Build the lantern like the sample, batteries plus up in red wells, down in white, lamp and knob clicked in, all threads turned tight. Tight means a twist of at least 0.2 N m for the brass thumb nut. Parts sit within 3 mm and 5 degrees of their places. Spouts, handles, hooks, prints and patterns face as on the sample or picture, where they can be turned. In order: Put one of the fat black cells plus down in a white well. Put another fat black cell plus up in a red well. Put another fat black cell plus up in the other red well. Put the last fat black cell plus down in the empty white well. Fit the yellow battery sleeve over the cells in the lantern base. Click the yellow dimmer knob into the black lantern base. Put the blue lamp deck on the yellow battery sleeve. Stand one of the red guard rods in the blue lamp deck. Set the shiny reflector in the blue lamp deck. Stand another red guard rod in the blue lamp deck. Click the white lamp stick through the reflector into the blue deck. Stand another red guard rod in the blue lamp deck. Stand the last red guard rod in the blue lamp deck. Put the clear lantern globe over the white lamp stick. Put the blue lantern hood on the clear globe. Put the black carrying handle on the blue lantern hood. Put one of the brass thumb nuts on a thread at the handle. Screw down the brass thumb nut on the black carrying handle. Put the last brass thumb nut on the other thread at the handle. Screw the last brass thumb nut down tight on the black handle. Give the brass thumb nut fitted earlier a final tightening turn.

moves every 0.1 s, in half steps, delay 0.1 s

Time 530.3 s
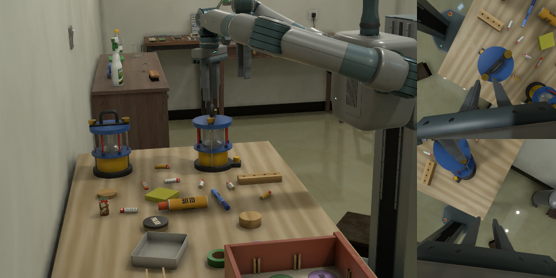C517 R529610788500600500456500590035e540556870 L499619743501600500434500425035e541557669

L504516501
hold
hold
hold
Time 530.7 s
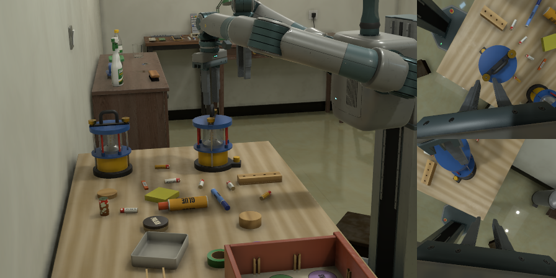C517 R529610788500600500456500590035e540556870 L499622744501600500436500423035e541557670

L503510497
L505520498
L505532498
L505534498
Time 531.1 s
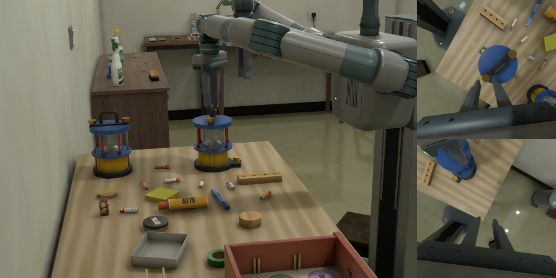C517 R529610788500600500456500590035e540556870 L499624744501600500436500423035e541558670

L504534500
L503528499
L503520499
hold
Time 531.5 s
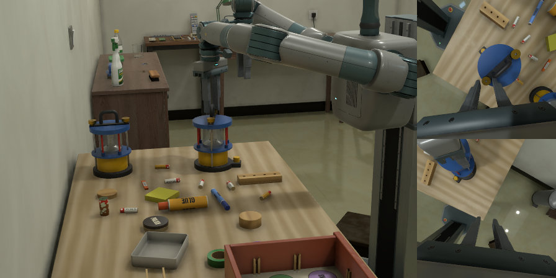C517 R529610788500600500456500590035e540556870 L499630744501600500436500423035e540562669

hold
hold
hold
L503498499500500500477
hold
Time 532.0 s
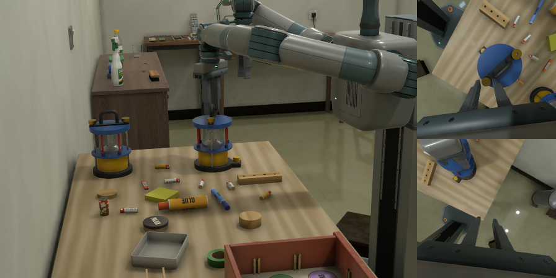C517 R529610788500600500456500590035e540556870 L499631744501600500436500423034e540563669

hold
hold
L503496499499508502500
L504496500499524502500
L504498500500540500500
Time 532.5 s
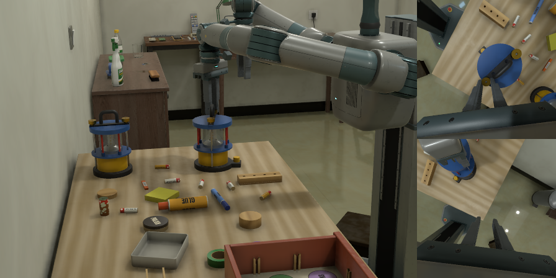C517 R529610788500600500456500590035e540556870 L499631744501600500434500425023e540563669

L506498500500550500500
L506498500500554500500e497510503
L506498500500556500500
L506498500500556500500
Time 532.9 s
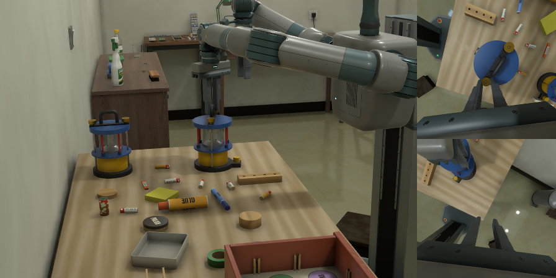C517 R529610788500600500456500590035e540556870 L499631744500600500417500445023e539564669

L506498500500554500500
L506498500500554500500
L506498500500554500500e499506504
L506498500500554500500
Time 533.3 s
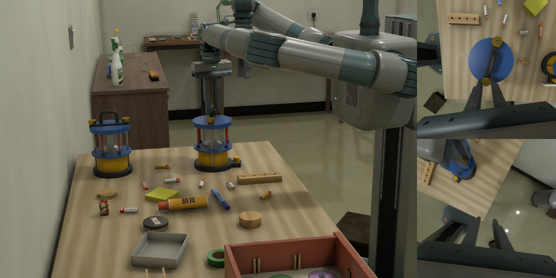C517 R529610788500600500456500590035e540556870 L500631744500600500404500472023e539565669

L507498498500554500500
L507498498500554500500
L507498498500554500500
L507498498500554500500
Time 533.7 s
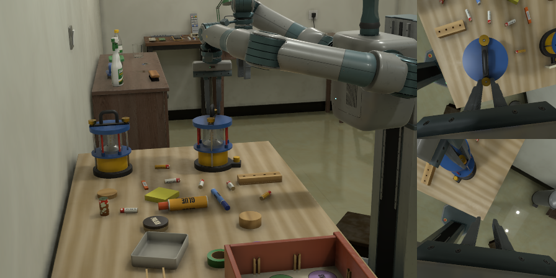C517 R529610788500600500456500590035e540556870 L500631744500600500400500502023e539566668

L507498498500556500500
L507498498500556500500
L507498498500556500500e500504500
L507498498500554500500
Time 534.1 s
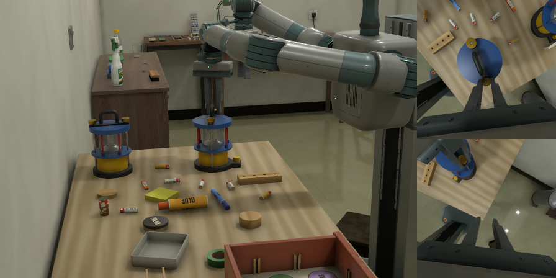C517 R529610788500600500456500590035e540556870 L501631744500600499405500532023e538568668

L508498497501554498500
L506498496501548498500
L505498498501538498500
L505498498500528500500
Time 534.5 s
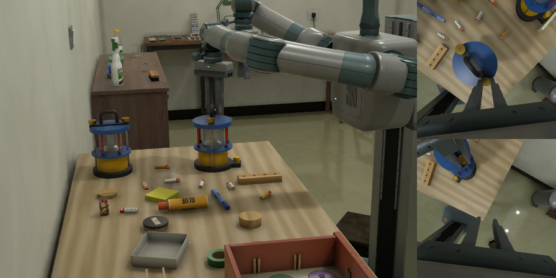C517 R529610788500600500456500590035e540556870 L501631744500600500418500557023e538568668

L505498498500522500500
L505498498500520500500
L505498498500520500500
L505498498500520500500
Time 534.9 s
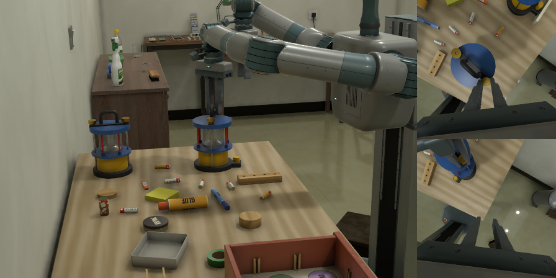C517 R529610788500600500456500590035e540556870 L501631744500600500426501567023e538569668

L505498498500520500500
L505498498500520500500
L505498498500520500500
L505498498500520500500
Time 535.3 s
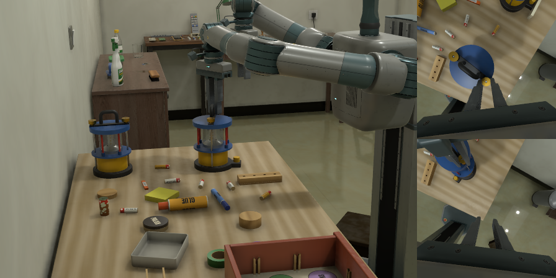C517 R529610788500600500456500590035e540556870 L502631744500600499433500574023e538570667

L505498498500520500500
L503498497500520500500
L503498497500520500500
L503498497500520500500
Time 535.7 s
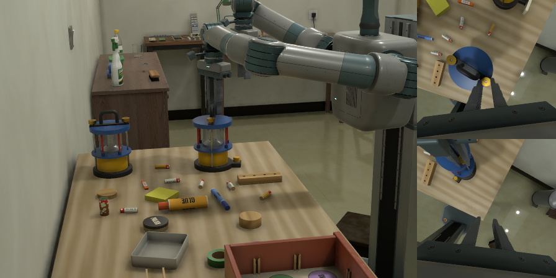C517 R529610788500600500456500590035e540556870 L502631744500600499441500581023e538570667

L503498497500520500500
L503498497500520500500
L503498499500494500500
hold
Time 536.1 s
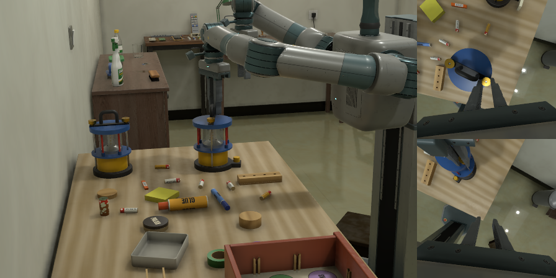C517 R529610788500600500456500590035e540556870 L502631743500600499449500586023e538571667

hold
hold
hold
L503498499500498500512
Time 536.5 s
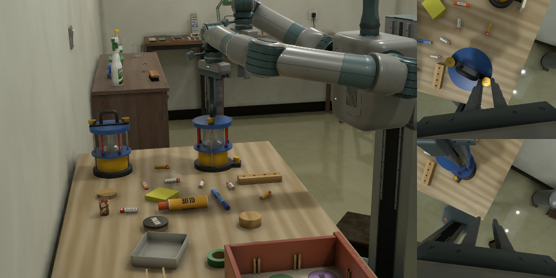C517 R529610788500600500456500590035e540556870 L502631744500600499445501583023e538571667

hold
hold
hold
L503492499
L503478499
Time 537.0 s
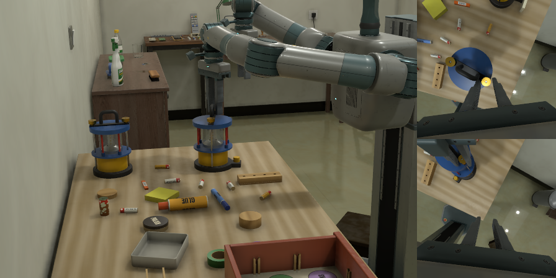C517 R529610788500600500456500590035e540556870 L502631744500600499444501583035e538571667

L503452499
L505420498
L515392493e515438506
L534372485e522424493
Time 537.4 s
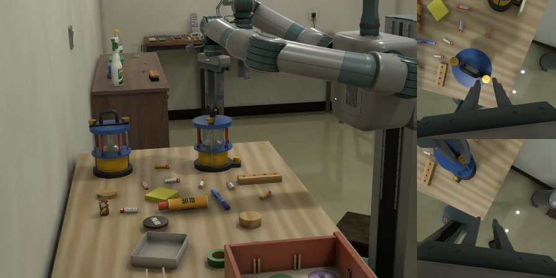C517 R529610788500600500456500590035e540556870 L502623743500600499444501583035e539568668

L562374472e528422472
L596394457e541412443
L625424443e549420418
L645452433e550438403
